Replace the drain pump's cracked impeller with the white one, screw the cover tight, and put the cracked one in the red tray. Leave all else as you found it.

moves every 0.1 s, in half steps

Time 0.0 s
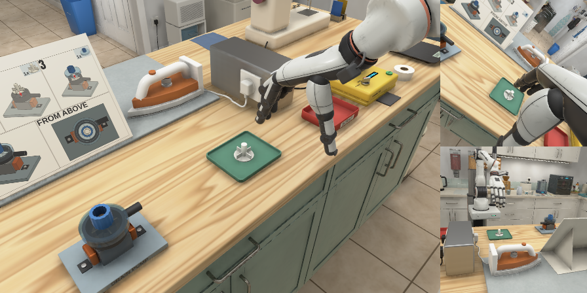C539 R537608386499600500428499570136t521485675i530648677m506649678r482650673l460647646e643526302

R502500501
B504503500
B514511500
B527521500
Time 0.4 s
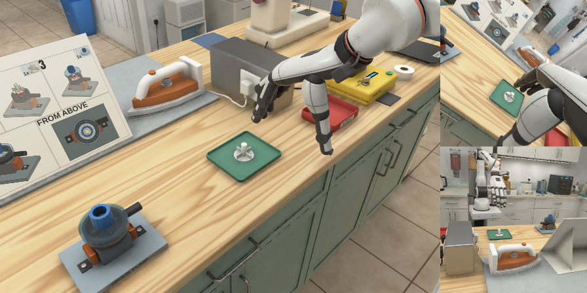C539 R533608387499600500428499570136t521484675i530648677m506649678r482650673l460647646e640526303

B535528500
B536529500
B530524500
B520516500
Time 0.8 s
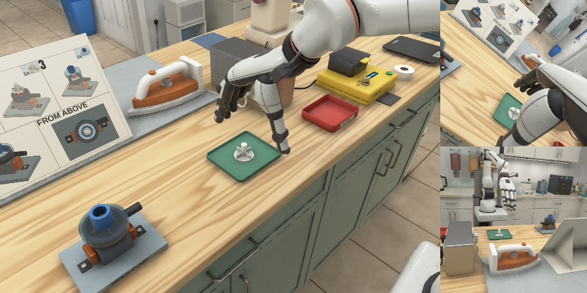C539 R514609389500600500428500570136t521484675i530648677m506649678r482650673l460647646e622526305

R506496500
hold
hold
hold
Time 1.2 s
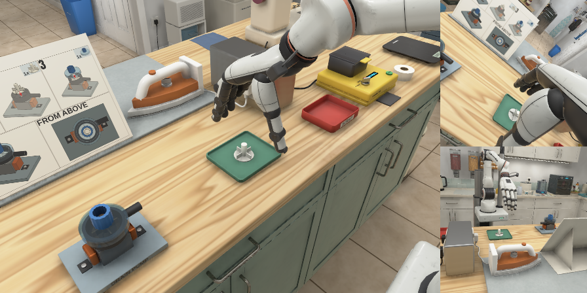C539 R514608389499600500428499570136t521484675i530648677m506649678r482650673l460647646e619526305

hold
hold
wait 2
Ri501500500r500493501l500499500
Ri502500500m501500500r500461498l502479508
